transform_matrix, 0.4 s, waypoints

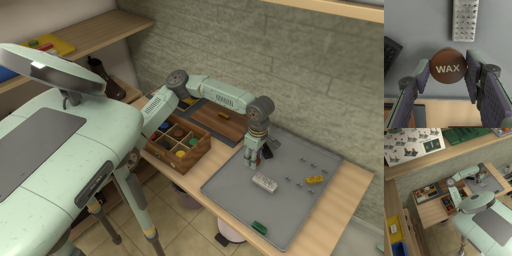R 436 -459 84, 0 -1 -100, -95 30 -1, 46. Base. Camera -213 -560 864, 64 35 -69, 41 -91 -8
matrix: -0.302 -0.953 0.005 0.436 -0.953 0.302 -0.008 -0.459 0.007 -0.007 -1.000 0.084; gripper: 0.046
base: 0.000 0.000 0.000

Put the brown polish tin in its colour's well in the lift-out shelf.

matrix: -0.302 -0.953 0.005 0.528 -0.953 0.302 0.000 -0.340 -0.001 -0.005 -1.000 0.086; gripper: 0.037
